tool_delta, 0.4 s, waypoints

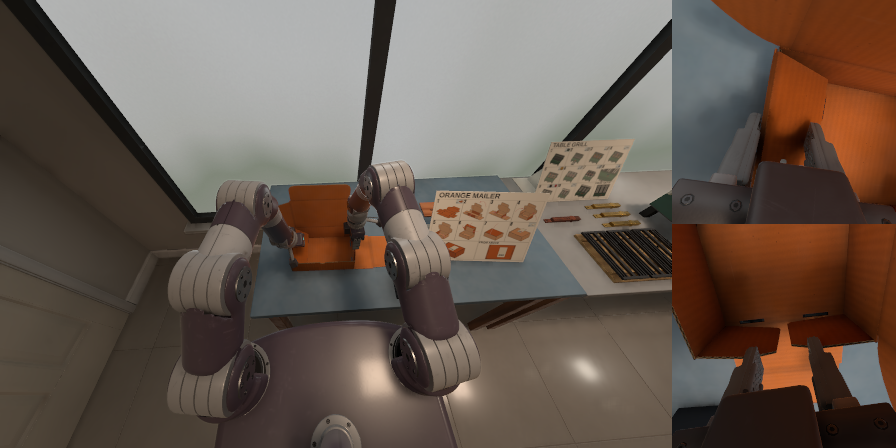R 76 771 498, 1 100 0, -12 0 99, 46. L -164 787 497, 4 90 44, 100 -6 4, 45. Base. Camera 859, 0 80 61, 100 0 0

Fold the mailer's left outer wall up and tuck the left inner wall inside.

R503499511500500512501 L500499502500500500499 B500500500
